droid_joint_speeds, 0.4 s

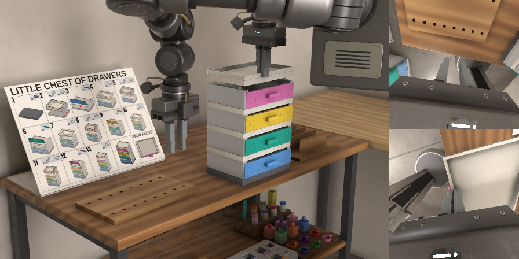R joints 116 3 -99 136 -65 13 -24, 314 -48 1078, 0 0 -100, 93 -37 0, 3. L joints 98 31 -117 121 -67 -6 -24, 433 222 938, 0 0 -100, -36 -93 0, 24. Torso joints 799. Camera -178 1402 1361, 41 -87 -28, -90 -43 0

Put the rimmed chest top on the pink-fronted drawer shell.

[-0.05, -0.02, -0.04, 0.01, -0.01, -0.07, 0.00, 1.00, 0.00, 0.00, 0.00, 0.00, 0.00, 0.00, 0.00, 0.78, 0.000]
